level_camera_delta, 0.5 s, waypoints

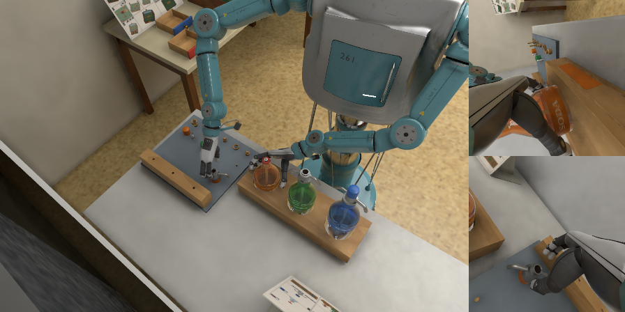R -177 1059 699, -1 100 -1, -39 -1 -92, 58, tips 15 10 124, 23 83 126, 6 84 126. L 22 1074 656, -52 58 -63, 78 0 -63, 96, tips 15 19 119, 22 -113 121, 4 -113 121. Base. Camera 1896, -7 82 57, 100 9 0

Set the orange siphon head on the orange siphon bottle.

R501566500500500500499t500501500i500500500m500500500 L500500500t501500500i500500500m500500500 B500500500
